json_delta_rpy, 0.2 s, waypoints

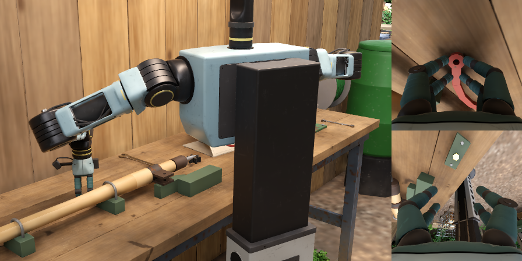R 330 -258 182, -26 22 -94, -64 -77 0, 68, tips 19 -42 131, 19 42 131, -19 42 131, -19 -42 131. L 431 322 15, -1 0 -100, 95 -31 -1, 22, tips 18 18 129, 19 -20 131, -19 -14 129, -19 13 129. Base. Camera -994 736 681, 83 -48 -30, -50 -87 0

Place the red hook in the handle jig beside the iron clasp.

{"right": {"position": {"x": 0.2, "y": 0.0, "z": -0.1}, "thumb": {"thumb_x": -0.5, "thumb_y": 0.4, "thumb_z": -0.3}, "index": {"index_x": 0.0, "index_y": 0.3, "index_z": 0.1}, "middle": {"middle_x": 0.0, "middle_y": 0.4, "middle_z": -0.4}, "ring": {"ring_x": 0.0, "ring_y": 0.8, "ring_z": -0.2}}, "left": {"position": {"x": 14.3, "y": 4.7, "z": 0.4}, "rotation": {"roll": -0.3, "pitch": -0.4, "yaw": 2.8}, "grip": 0.06, "thumb": {"thumb_x": -0.4, "thumb_y": -34.8, "thumb_z": -22.6}, "index": {"index_x": 0.0, "index_y": 50.9, "index_z": -44.4}, "middle": {"middle_x": 0.0, "middle_y": 43.8, "middle_z": -38.5}, "ring": {"ring_x": 0.0, "ring_y": -42.7, "ring_z": -38.2}}, "base": {"forward": -0.1, "left": 0.1, "turn_left": 0.0}}
